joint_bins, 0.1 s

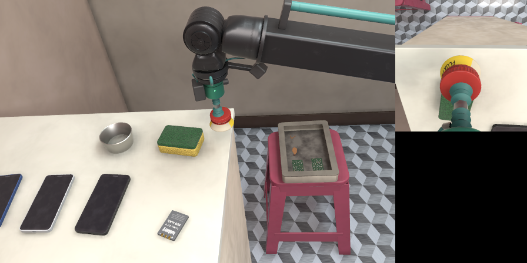R joints -68 103 231 231 0 -103 -17, 401 848 1073, 0 0 -100, -99 10 0, 0. Torso joints 555. Camera -210 936 1583, 75 -5 -66, -20 -97 -16

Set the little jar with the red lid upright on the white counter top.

124 127 133 133 128 129 132 0 128
